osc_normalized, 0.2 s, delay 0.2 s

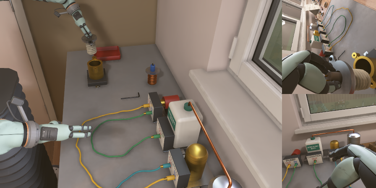R 383 -240 245, 36 70 -61, 89 -45 2, 81, tips 13 -10 103, 18 89 104, 3 90 105. L 445 377 244, 39 12 -91, -30 95 0, 18, tips 14 -23 104, 20 -54 106, 5 -55 105. Base. Camera 473 -740 751, 16 76 -63, 98 -21 1

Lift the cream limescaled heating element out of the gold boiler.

[0.000, 0.002, -0.001, 0.000, 0.000, 0.000, -1.00, 0.000, 0.000, 0.000, 0.000, 0.000, 0.000, 0.000, 0.000, 0.000, -0.088, 0.228, 0.004, -0.010, 0.000, 0.134, 0.91, 0.000, 0.000, 0.000, 0.000, 0.000, 0.000, 0.000, 0.000, 0.000, 0.000, 0.000, 0.000]
